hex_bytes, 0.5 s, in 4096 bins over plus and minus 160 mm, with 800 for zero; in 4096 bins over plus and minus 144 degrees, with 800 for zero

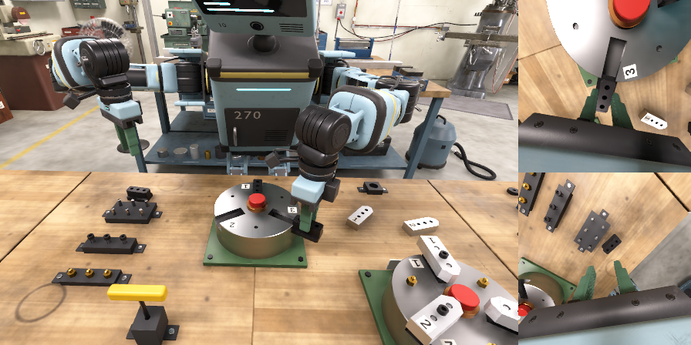R -317 309 589, 0 100 0, -75 0 66, 34. L 110 386 416, 0 100 0, 52 0 86, 24. Base. Camera 480, 1 54 84, 100 -2 0

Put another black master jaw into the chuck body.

800800800800800800B128D9800808800800800FFE800800800
